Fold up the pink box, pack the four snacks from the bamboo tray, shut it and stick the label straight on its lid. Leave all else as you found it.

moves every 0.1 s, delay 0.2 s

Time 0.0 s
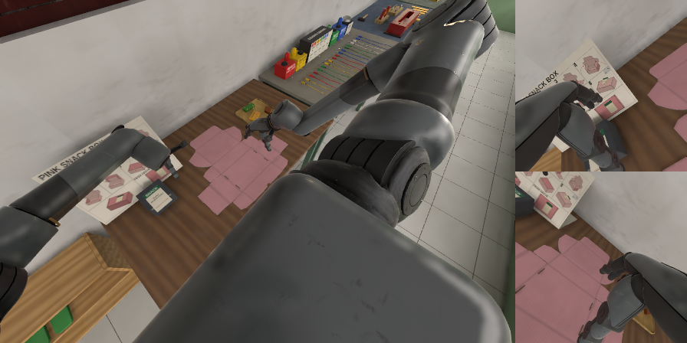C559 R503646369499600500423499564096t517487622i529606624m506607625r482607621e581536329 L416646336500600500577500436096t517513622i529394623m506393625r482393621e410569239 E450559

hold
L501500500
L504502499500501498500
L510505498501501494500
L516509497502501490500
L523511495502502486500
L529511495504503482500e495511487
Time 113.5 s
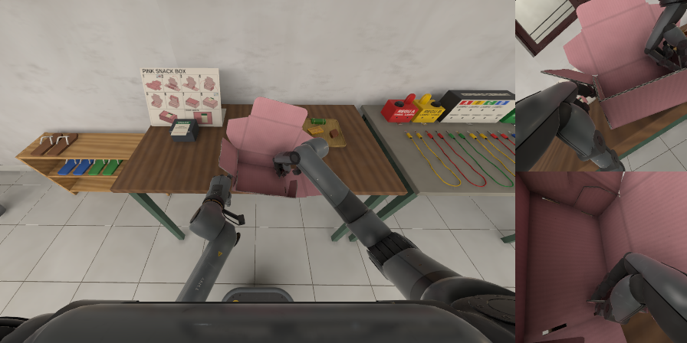C551 R527653365498600498425500566000t509534623i523544622m506545564r486543556e583612271 L477643338502587549501549413078t517513622i531380617m506457575r487460567e447623210 E500552

Li499510505
R495518497 Li499511505
L502506502i498512505
L498510502497502503500i498512504e492501503
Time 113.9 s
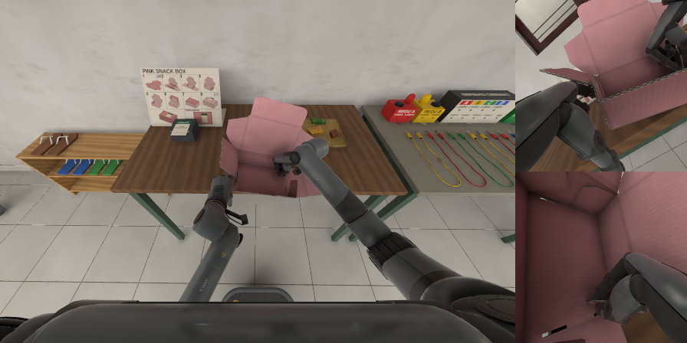C551 R527653365498600498425500566000t509534623i523543622m506545564r486543556e583612271 L477643338502587549501549413075t517513622i530386620m506457575r487460567e448623210 E500552

L494513502i499512504e483501503
R497517497 L491514502498503502500i499511503e479500504
L489514502498503502500i499509502e479499503
L487515501499503502500i499507502e482498500
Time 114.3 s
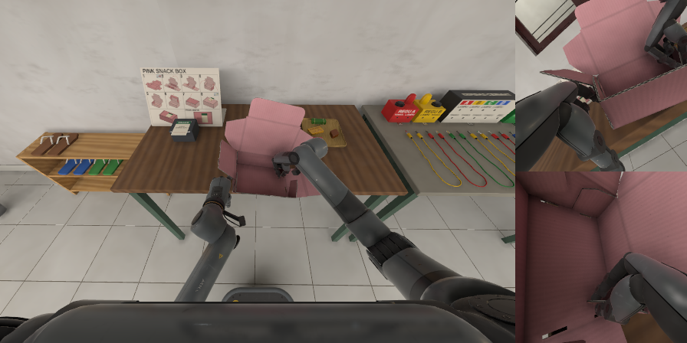C551 R527653365499600498424501565000t509533623i523543622m506545564r486543555e583612271 L475645337502587550499550413069t517513622i529398624m506457575r487460567e442623210 E500552

R501517498 L486515500500504501500i499505502e486497497
L485514500501504501500i499504501e491496494
L484513501502504500500e492496494
R501517498 L484514501502505500500i500501500e490496494
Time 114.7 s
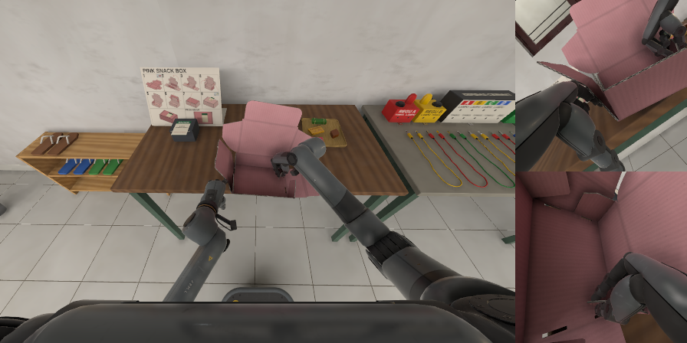C551 R526654365502600499423502564000t508533623i523543622m506545564r486543555e583612271 L469650337504586551494551414066t517513622i528405626m506457575r487460567e437622209 E500552

L484514500502505500500i500499500e488496494
R502518498 L483512498503505500500i501492499
L481512497504506499500i501490498
L480511495504507499500i501491498
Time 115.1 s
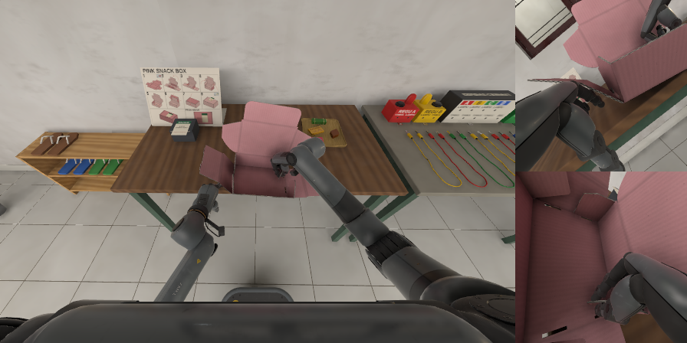C551 R526654365502600499423502564000t508532623i523543622m506545564r486543555e583612272 L462655336508584554487555417066t517513622i528404626m506457575r487460567e432620206 E500552

L480510494504508499500
L481508490504508499500
L482506484505509499500
L485501478504509498500
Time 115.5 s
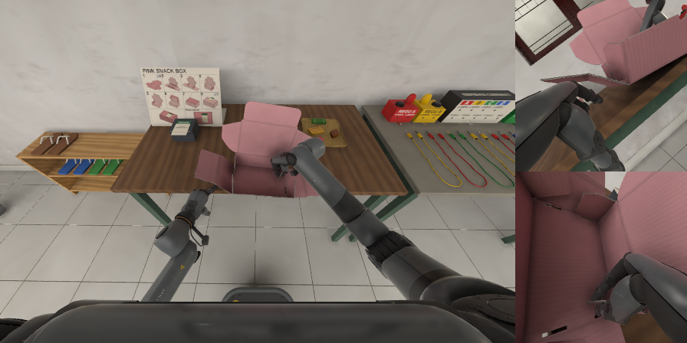C551 R526654365502600499423502564000t508532623i523543622m506545564r486543555e583612272 L454658333515580558479560423070t517513622i529396624m506457575r487460567e426617203 E500552

L488498474503508498500
L491497475503507499500
L493497478503507499500
L495498488
